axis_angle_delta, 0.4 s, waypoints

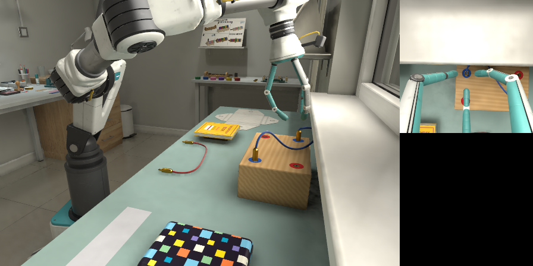R 768 -254 158, 26 -6 -96, -66 -74 -13, 45, tips 0 -29 199, 25 14 199, -25 15 199. Base. Camera 581 -968 340, -10 94 -32, 99 10 0

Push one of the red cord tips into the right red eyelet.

position: -6.3 -1.1 6.7; rotation: -0.21 0.55 0.81 1.9; gripper: 4.5; thumb: 0.0 0.1 0.0; index: 0.0 0.0 0.0; middle: 0.0 0.0 0.0
base: 0.0 0.0 0.0
